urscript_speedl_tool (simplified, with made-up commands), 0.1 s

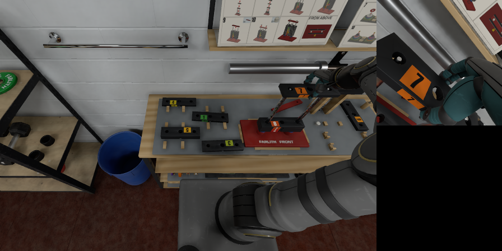R 442 453 443, 3 100 7, 8 -7 99, 46, tips 12 12 104, 18 69 105, 3 72 106. Base. Head 0 57. Camera 787, 0 84 54, 100 0 0

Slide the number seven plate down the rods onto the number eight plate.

speedl(in_tool([0.001, -0.014, 0.087, 0.00, 0.00, 0.00]), a=5)
rq_move(157)
set_thumb([0.000, 0.000, 0.000])
set_index([0.000, 0.000, 0.000])
set_middle([0.000, 0.000, 0.000])
set_base([0.000, 0.000, 0.00])
set_head([0.00, 0.00])
